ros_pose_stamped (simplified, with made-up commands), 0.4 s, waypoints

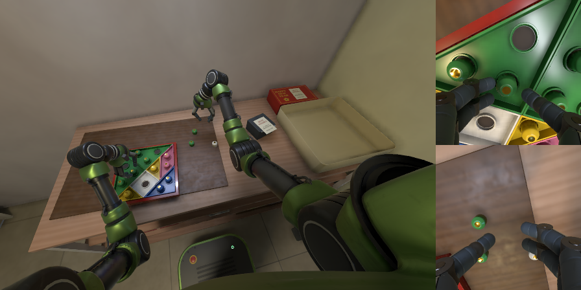R 724 -103 120, 0 -1 -100, -24 -97 0, 32, tips 0 -25 145, 12 24 147, -12 24 147. L 540 285 63, 0 0 -100, 84 -55 0, 33, tips 0 25 145, 12 -25 146, -12 -25 147. Base. Camera 107 -18 714, 58 -15 -80, -25 -97 0
right_pose: {position: {x: 0.7237, y: -0.1033, z: 0.1203}, orientation: {x: 0.993, y: -0.121, z: 0.001, w: 0.002}}
right_gripper: {position: 0.0322}
right_thumb: {thumb_x: 0.0000, thumb_y: -0.0253, thumb_z: 0.1452}
right_index: {index_x: 0.0115, index_y: 0.0240, index_z: 0.1467}
right_middle: {middle_x: -0.0115, middle_y: 0.0241, middle_z: 0.1468}
left_pose: {position: {x: 0.5397, y: 0.2849, z: 0.0634}, orientation: {x: 0.879, y: 0.476, z: -0.001, w: 0.001}}
left_gripper: {position: 0.0328}
left_thumb: {thumb_x: 0.0000, thumb_y: 0.0252, thumb_z: 0.1452}
left_index: {index_x: 0.0115, index_y: -0.0246, index_z: 0.1465}
left_middle: {middle_x: -0.0115, middle_y: -0.0249, middle_z: 0.1470}
base: {forward: 0.0000, left: 0.0000, turn_left: 0.000}

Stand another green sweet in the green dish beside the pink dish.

right_pose: {position: {x: 0.6630, y: -0.0243, z: 0.0932}, orientation: {x: 0.983, y: -0.182, z: 0.002, w: -0.001}}
right_gripper: {position: 0.0321}
right_thumb: {thumb_x: 0.0000, thumb_y: -0.0246, thumb_z: 0.1451}
right_index: {index_x: 0.0115, index_y: 0.0232, index_z: 0.1467}
right_middle: {middle_x: -0.0115, middle_y: 0.0242, middle_z: 0.1468}
left_pose: {position: {x: 0.5150, y: 0.2949, z: 0.1201}, orientation: {x: 0.868, y: 0.496, z: 0.000, w: 0.002}}
left_gripper: {position: 0.0333}
left_thumb: {thumb_x: 0.0000, thumb_y: 0.0254, thumb_z: 0.1452}
left_index: {index_x: 0.0115, index_y: -0.0240, index_z: 0.1465}
left_middle: {middle_x: -0.0115, middle_y: -0.0244, middle_z: 0.1470}
base: {forward: 0.0000, left: -0.0001, turn_left: 0.000}
